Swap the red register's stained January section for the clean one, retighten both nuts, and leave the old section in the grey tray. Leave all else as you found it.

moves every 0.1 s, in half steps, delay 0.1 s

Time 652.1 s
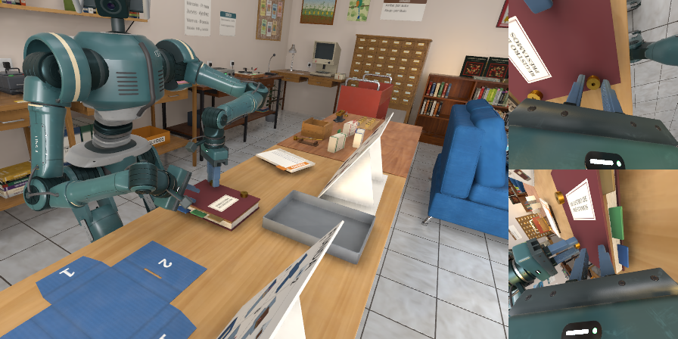C523 R462610450541557571472582450019e369603426 L470612477500600499458500591031e500550545

L502500500500620500500
L502500500500620500500
L500500500500620500500
L500500500500618500500
L500500500502620500500
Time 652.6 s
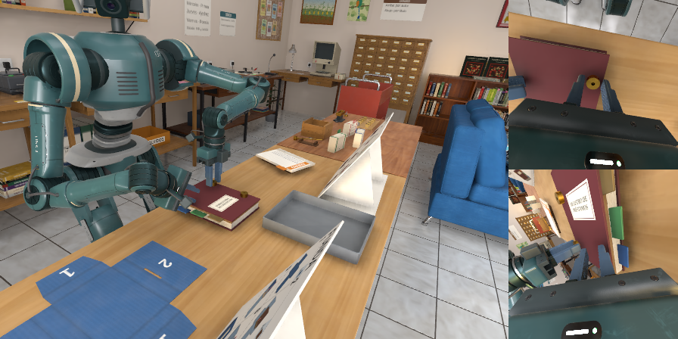C523 R462610450541557571472582450019e369603426 L470612477500600499564501577031e501545544

L502500498502620500500
L502502498500610500489
L500500500500566500500
hold
hold
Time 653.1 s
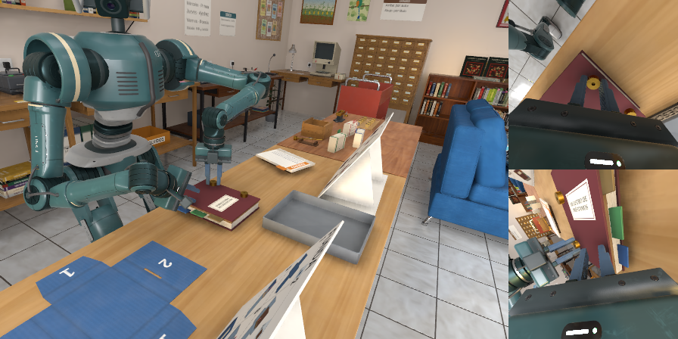C523 R462610450541557571472582450019e369603426 L470612477500600499600500503024e502541543

L502500500500488500500
L500500500500446500495
L500500500500402500500e498510500
L500500500500382500500
L500500500500380500500
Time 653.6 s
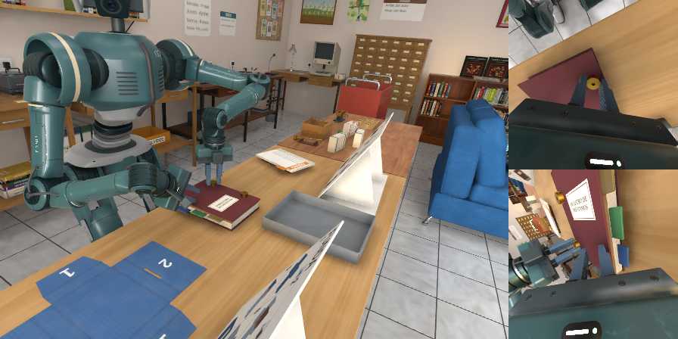C523 R462610450541557571472582450019e369603426 L470612477500600499587500550023e502542543

L500500500500380500500
L500500500500382500500
L500500500500378500500
L500500500500380500500
L500500500500382500500
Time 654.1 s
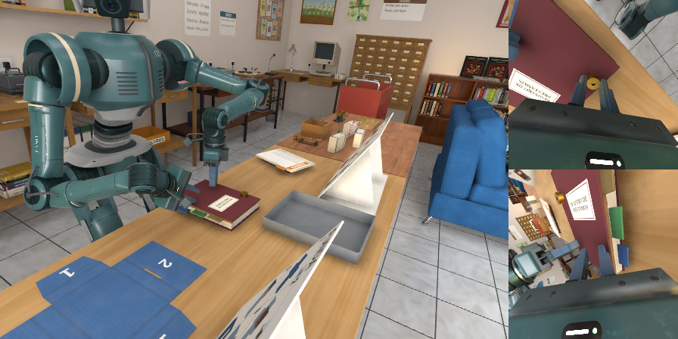C523 R462610450541557571472582450019e369603426 L470612477499600500493500600023e501547545

L500500500500380498500
L500500500500380498500
L500500500500380500500
L500500500498378500500
L500500500500380498500e495518505
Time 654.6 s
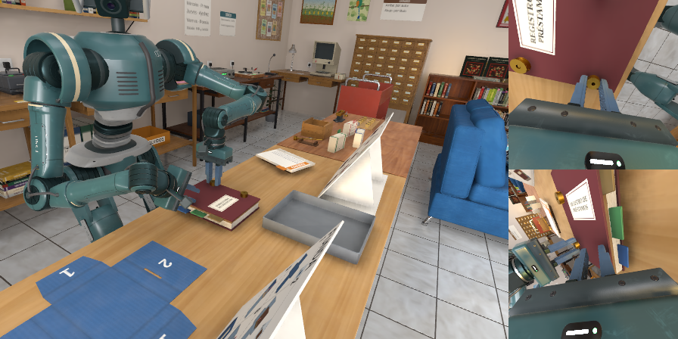C523 R462610450541557571472582450019e369603426 L470612477499600500407499538023e499554546

L500500500500378498500
L500500500500380500500
L500500500500382500500
L500500500500380500500
L500500500500380500500
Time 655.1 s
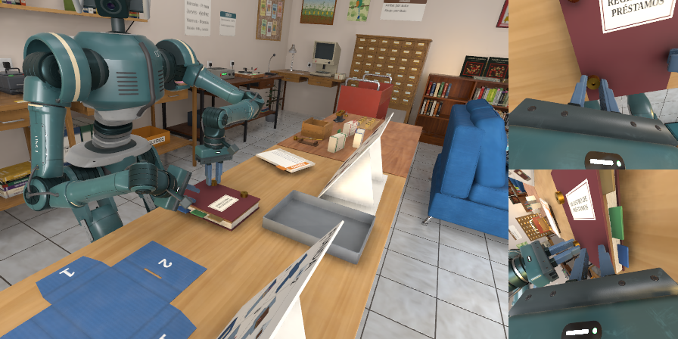C523 R462610450541557571472582450019e369603426 L470612477499600499426499433023e497560547

L500502500500380500500
L500502500502378500500
L498502500502380500500
L498502500502380500500
L498502502502392500510
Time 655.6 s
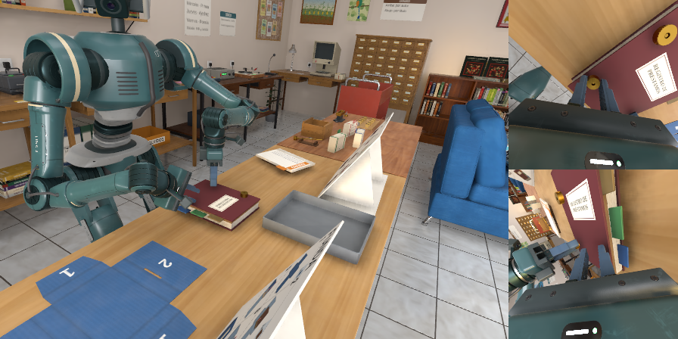C523 R462610450541557571472582450019e369603426 L470612477499600499528499404023e493568548

L498502502500432500508
L500500500500478500500
hold
L502500498500512500500
L500500498500556500500
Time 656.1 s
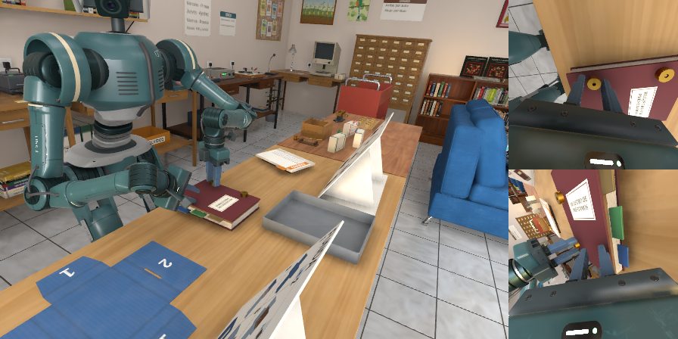C523 R462610450541557571472582450019e369603426 L470612477500600499564500423031e490572548

L500500500500598500500
L502500500500616500500
L502500500500620502500
L500500500500620502500
L500500500500620500500
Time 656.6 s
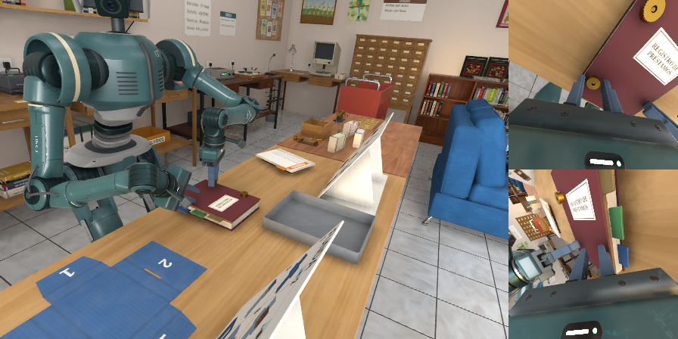C523 R462610450541557571472582450019e369603426 L470612477499600500476499403031e494566547

L500500500500620500500
L502500500500620502500
L502500500500620502500
L502500500500618500500
L500500498500622500500
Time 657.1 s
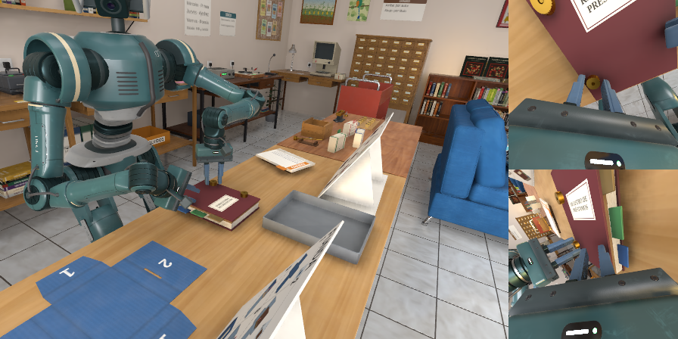C523 R462610450541557571472582450019e369603426 L470612477499600500402499479031e498558547

L500500500500620502500
L500500500500620502500
L502500500500622500500
L502500498500622500500
L500500498500622502500
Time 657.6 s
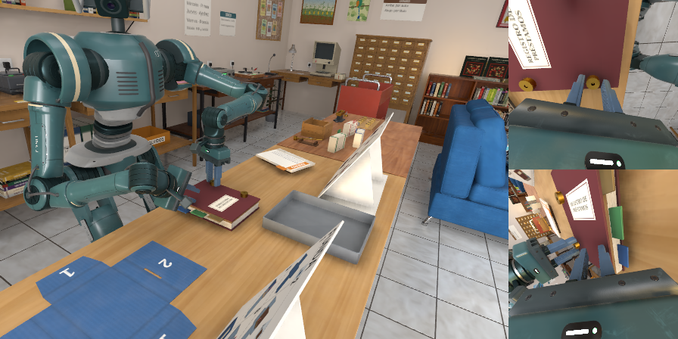C523 R462610450541557571472582450019e369603426 L470612477500600500439500579031e500552546

L500500500500620502500
L502500500500620500500e508470497
L502502500500620500500
L500500500500620500500
L500500500502618502500
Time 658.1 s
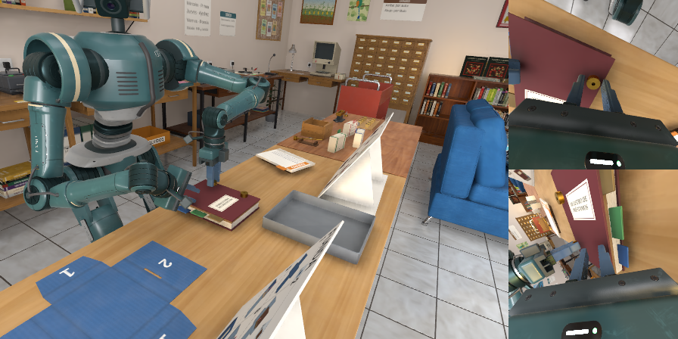C523 R462610450541557571472582450019e369603426 L470612477500600499545501589031e501545544

L502500500502622500500
L502500498500620500500
L500500500500608500500
L500500500500566500500
hold
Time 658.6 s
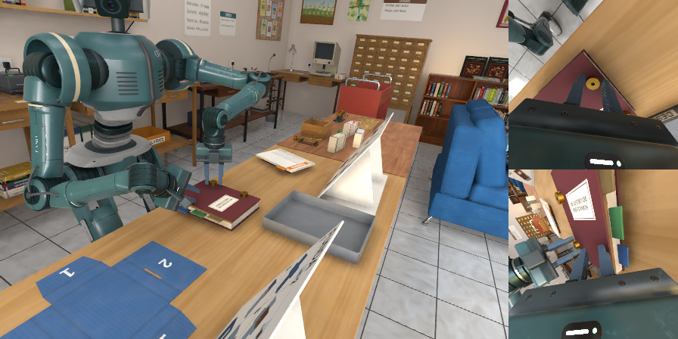C523 R462610450541557571472582450019e369603426 L470612477500600499600500506031e502540543

L500500500
hold
L500500500502500500489
hold
hold
hold
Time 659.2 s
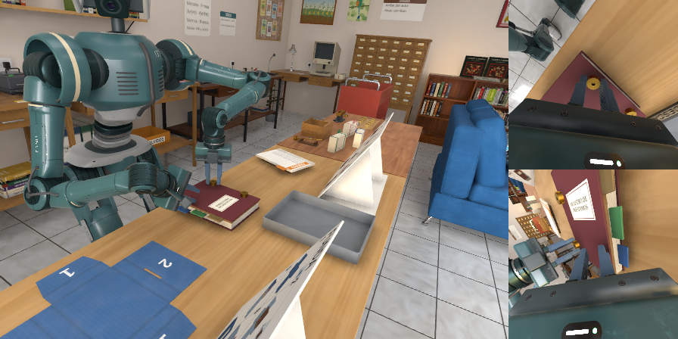C523 R462610450541557571472582450019e369603426 L470612477500600500600500502024e502540542

L502502500498488500500
L500502500498444500495
L500502500500402500500
L500502500500384500500
L500502500500380500500
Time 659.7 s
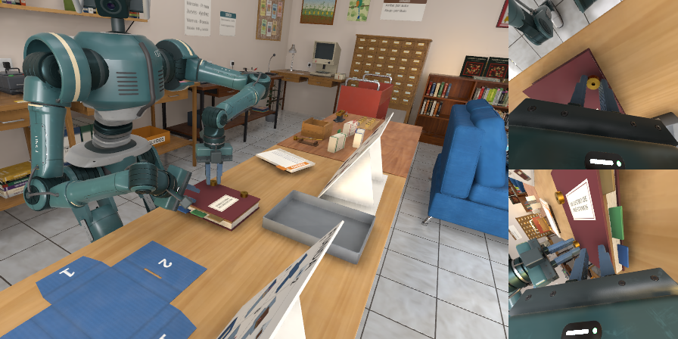C523 R462610450541557571472582450019e369603426 L470612477500600499592500540023e502542543

L500502500500378500500
L500502500500380500500
L500502500500380500500
L500502500500380500500e497516504
L500502500498380500500
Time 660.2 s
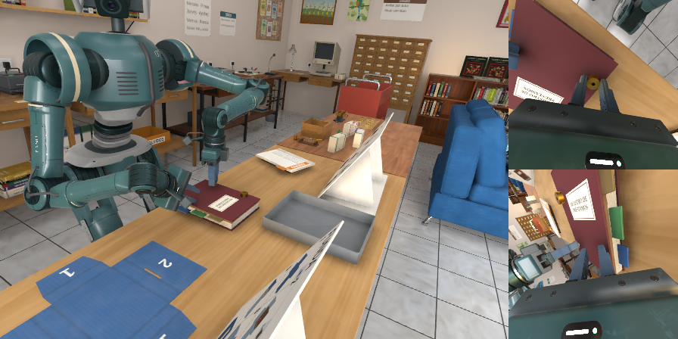C523 R462610450541557571472582450019e369603426 L470612477500600500504500600023e501547544

L500502500500380498500
L500502500500378500500
L500502500500382500500
L500502500500382500500
L500502500500380500500
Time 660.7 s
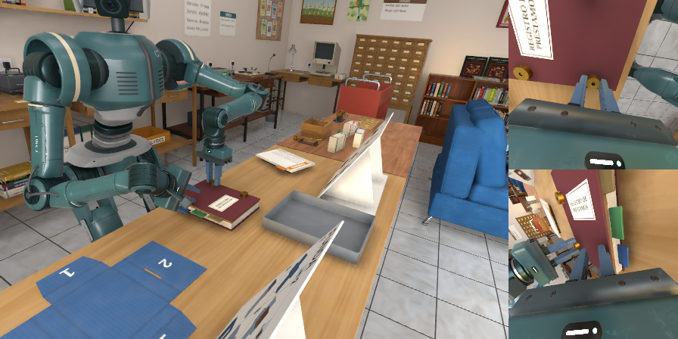C523 R462610450541557571472582450019e369603426 L470612477499600500412500547023e499553546

L500502500500380498500
L500502500500380498500
L500502500500380500500
L498502500500380500500
L498502500500380500500
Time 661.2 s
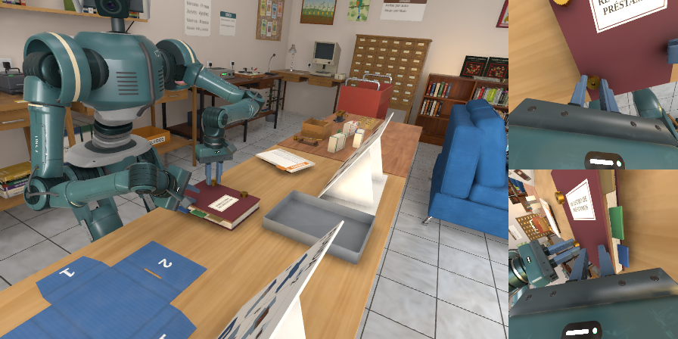C523 R462610450541557571472582450019e369603426 L470612477499600499419499441023e497560547

L498502500500380500500e490522501
L498502500502382500500
L498502500502380500500
L498502500500380500500
L498502500500392500510
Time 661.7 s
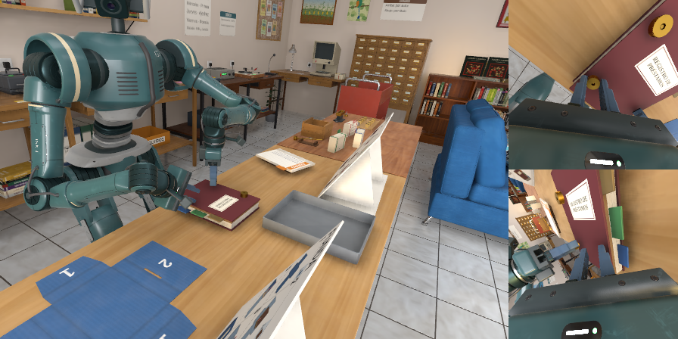C523 R462610450541557571472582450019e369603426 L470612477500600499518499402023e494567547

L498502500500432500508
hold
hold
L500500500500512502500
L500500500500556502500
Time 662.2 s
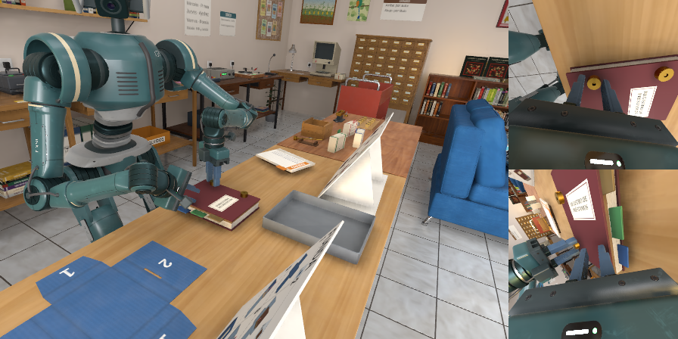C523 R462610450541557571472582450019e369603426 L470612477500600499564499423031e491571548

L502500500500598500500
L502500500500618500500
L502500500500620500500
L502500500500618500500
L500500498500620502500
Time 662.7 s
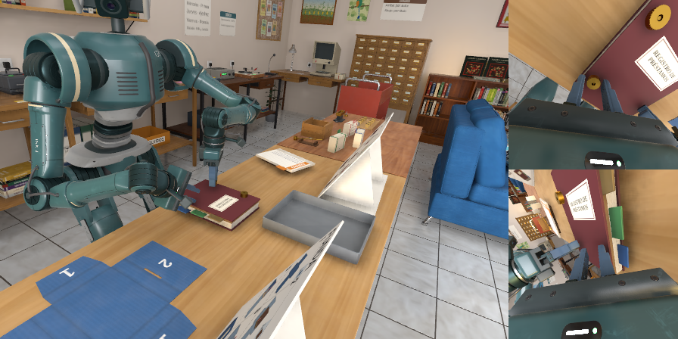C523 R462610450541557571472582450019e369603426 L470612477500600500486500401031e495565547

L500500498500620502500
L502500500500622500500
L500500500500618500500
L500500500500620502500
L502500500500620502500
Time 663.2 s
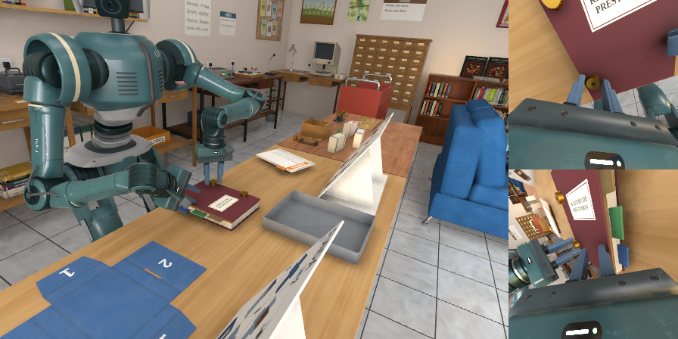C523 R462610450541557571472582450019e369603426 L470612477500600500405500469031e498557546

L502500500500620502500
L500500500500620500500
L500500500500620500500
L500500500500622502500
L502500498500620502500
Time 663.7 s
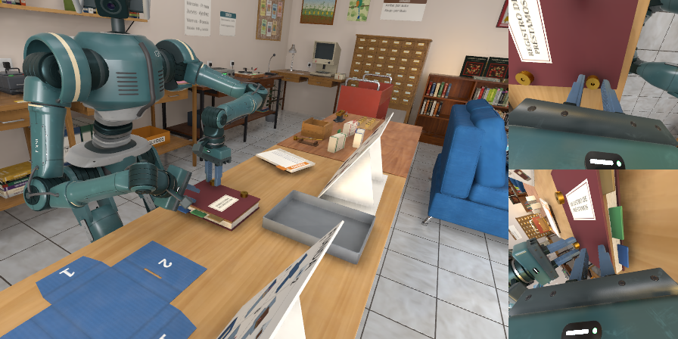C523 R462610450541557571472582450019e369603426 L470612477500600500430500572031e500551545

L502500500500618500500
L500500500500620500500
L500500500500622500500
L502500498500620502500
L502500498502618502500
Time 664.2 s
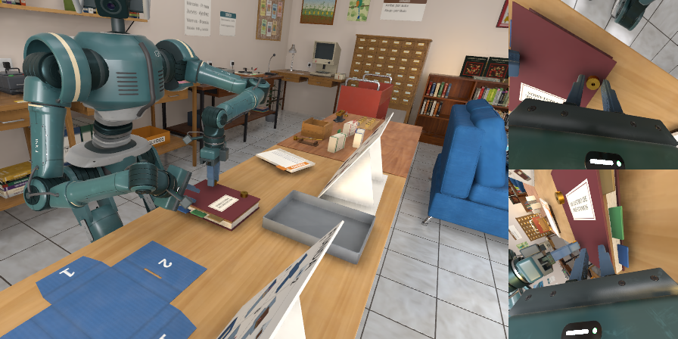C523 R462610450541557571472582450019e369603426 L470612477500600499535501594031e501545544

L500500500502620500500
L500500500500622500500e503476494
L500500500500610500486
L502500500500566500500
hold
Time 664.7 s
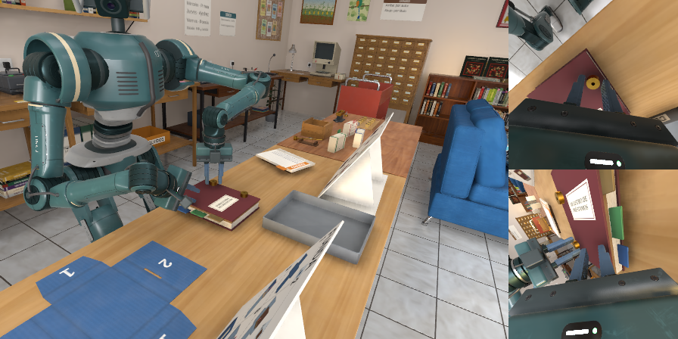C523 R462610450541557571472582450019e369603426 L470612477500600499599500512031e502540543

hold
L500500500500488500500
L500500500500444500492
L500500500500402500500
L500500500500384500500
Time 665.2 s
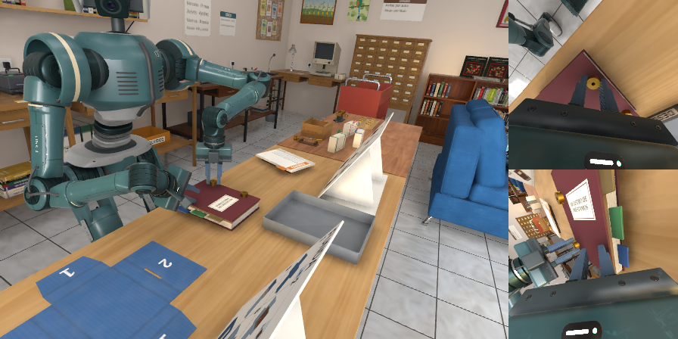C523 R462610450541557571472582450019e369603426 L470612477500600499598500520023e502540543

L500500500500380500500
L500500500500380500500
L500500500500380500500
L500502500500380500500
L500502500500380500500
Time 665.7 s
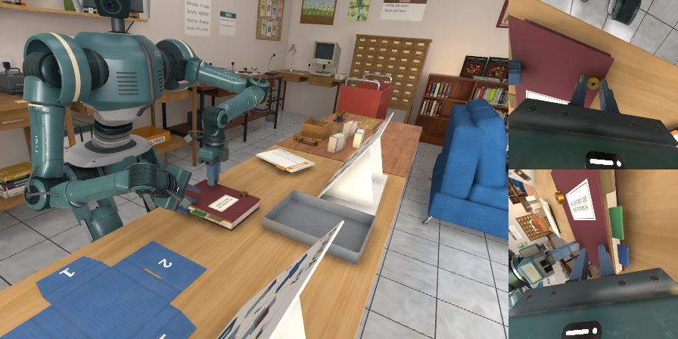C523 R462610450541557571472582450019e369603426 L470612477499600500526500597023e501546544

L500502500500378498500e496516502
L500502500500380498500
L500502500500380500500
L500502500500382500500
L500502500500380500500
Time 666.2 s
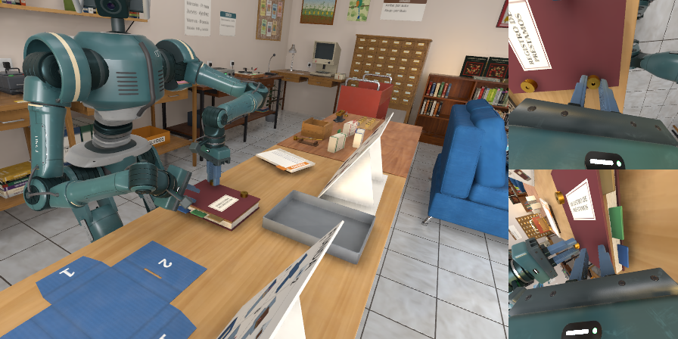C523 R462610450541557571472582450019e369603426 L470612477499600500425500566023e500551545

L500502500500380500500
L500502500500378498500
L500502500500378498500
L500502500500380498500
L500502500500380498500
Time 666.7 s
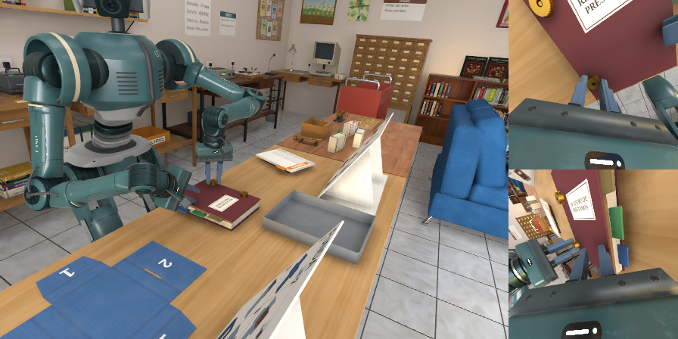C523 R462610450541557571472582450019e369603426 L470612477499600499408499460023e498558547

L500502500500380500500
L498502500500380500500e490522501
L498502500502380500500
L498502500502380500500
L500502500500380500500
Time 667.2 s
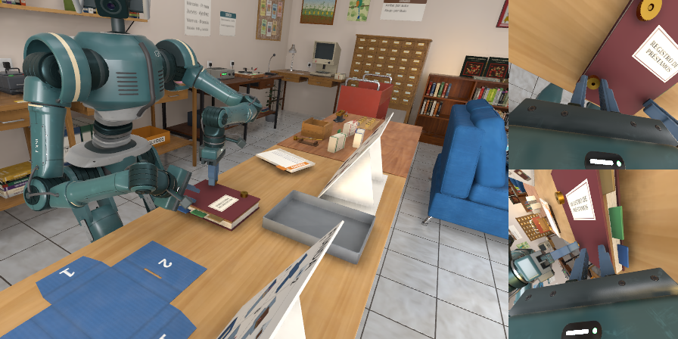C523 R462610450541557571472582450019e369603426 L470611477500600499495499400023e495565547

L498502500500390500500
L498500500500434500500
L498498500502478500500
hold
L498498500500500502500
